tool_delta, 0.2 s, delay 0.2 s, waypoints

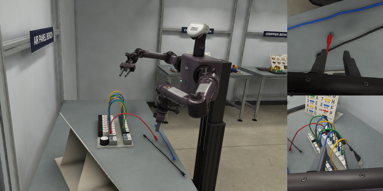R -133 396 1767, -29 47 -83, -95 0 32, 33. L 120 634 1374, -14 97 18, -16 16 -97, 33. Base. Camera 742, 2 30 95, 100 -5 0

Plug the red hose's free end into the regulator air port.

R500500500500500501500 L506493510500501499500 B500500500
